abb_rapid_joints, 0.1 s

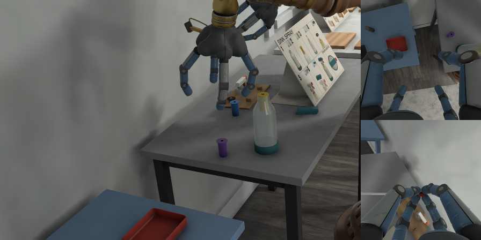R joints -4 -23 2 117 -11 -40 112, 594 -260 316, 81 -10 -58, -19 -98 -10, 13, tips 0 -15 179, 17 0 178, 0 17 178, -15 0 179. L joints 3 23 12 86 4 -101 76, 733 338 336, 17 -12 -98, -1 -99 12, 128, tips 0 74 179, 74 0 179, 0 -74 179, -73 0 179. Torso joints 741. Base. Camera 832 1551 809, 1 -91 -41, -99 5 -13
T_ROB_R: MoveAbsJ [-4.2,-22.6,1.8,116.9,-11.2,-40.3,111.5], vmax, fine, tool0;
T_ROB_R: g_MoveTo 12.5;
T_ROB_R: Set_thumb [0.0,-14.8,178.9];
T_ROB_R: Set_index [16.8,-0.4,178.4];
T_ROB_R: Set_middle [-0.4,17.3,178.3];
T_ROB_R: Set_ring [-15.1,-0.1,179.1];
T_ROB_L: MoveAbsJ [3.1,23.1,12.4,85.9,4.3,-100.6,76.2], vmax, fine, tool0;
T_ROB_L: g_MoveTo 127.8;
T_ROB_L: Set_thumb [0.0,73.9,179.0];
T_ROB_L: Set_index [73.5,0.0,178.9];
T_ROB_L: Set_middle [0.0,-73.5,178.9];
T_ROB_L: Set_ring [-73.5,0.0,178.9];
Set_torso [741.1];
Set_base [0.0,0.0,0.0];

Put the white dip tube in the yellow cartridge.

T_ROB_R: MoveAbsJ [-7.0,-24.1,2.0,115.9,-11.7,-31.6,107.0], vmax, fine, tool0;
T_ROB_R: g_MoveTo 0.0;
T_ROB_R: Set_thumb [0.0,-6.9,174.8];
T_ROB_R: Set_index [5.8,1.5,172.4];
T_ROB_R: Set_middle [0.7,5.5,171.7];
T_ROB_R: Set_ring [-3.1,-1.9,172.8];
T_ROB_L: g_MoveTo 128.0;
T_ROB_L: Set_thumb [0.0,73.3,178.7];
T_ROB_L: Set_index [74.2,0.0,178.9];
T_ROB_L: Set_middle [0.0,-74.2,178.9];
T_ROB_L: Set_ring [-74.2,0.0,178.9];
Set_base [0.1,0.0,0.0];
